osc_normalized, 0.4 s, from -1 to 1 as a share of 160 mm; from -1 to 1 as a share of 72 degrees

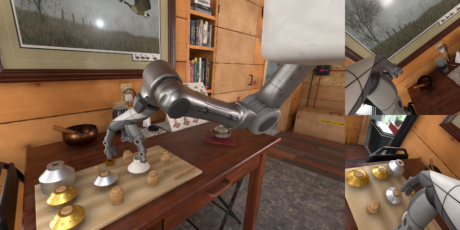R 440 152 123, -1 -1 -100, 87 49 -1, 85, tips 10 0 134, 26 101 135, 7 101 136, -11 43 71. L 646 194 602, 0 0 -100, -100 0 0, 104, tips 9 10 133, 25 -112 135, 7 -113 135, -11 -113 131. Camera 25 315 351, 76 -60 -25, -62 -79 0

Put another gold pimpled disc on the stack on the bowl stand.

[-0.093, 0.601, -0.056, -0.002, 0.001, 0.079, -0.63, 0.000, 0.000, 0.000, 0.000, 0.000, 0.000, 0.000, 0.000, 0.000, 0.000, 0.000, 0.000, 0.000, 0.000, 0.000, 0.000, 0.000, 0.000, -1.00, 0.000, 0.000, 0.000, 0.000, 0.000, 0.000, 0.000, 0.000, 0.000, 0.000, 0.000, 0.000]
